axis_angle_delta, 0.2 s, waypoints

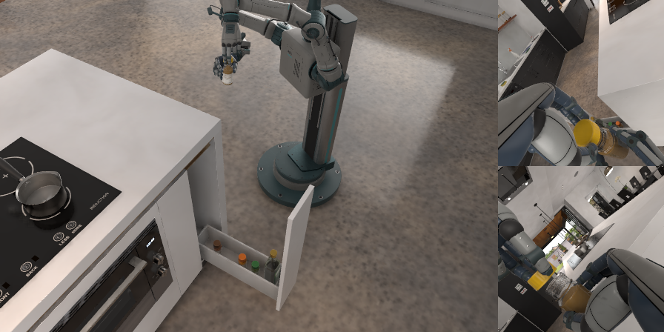R 519 74 1016, 28 96 -2, 96 -27 6, 35, tips 15 19 122, 22 69 123, 5 69 123, -12 69 119, -26 66 108. L 516 85 1085, 0 2 -100, -50 -86 -2, 32, tips 15 -21 122, 24 -68 123, 7 -69 123, -8 -29 64, -17 -31 57. Camera 1124 1374 2006, -32 -59 -74, -88 48 1

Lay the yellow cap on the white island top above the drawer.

right position: 0.0 -0.1 0.0; rotation: 0.80 0.14 0.58 0.1; gripper: 2.1; thumb: 0.3 4.2 -1.8; index: -0.1 -2.3 -0.7; middle: 0.1 -1.4 -0.5; ring: 0.1 -0.7 -0.1; little: 0.0 -0.1 0.0
left position: 0.1 -0.1 0.8; rotation: 0.42 0.17 -0.89 0.3; gripper: 1.8; thumb: 0.1 -1.0 -0.2; index: -0.1 0.6 -0.1; middle: 0.0 0.6 -0.2; ring: 0.0 0.0 -0.1; little: 0.0 0.0 0.0
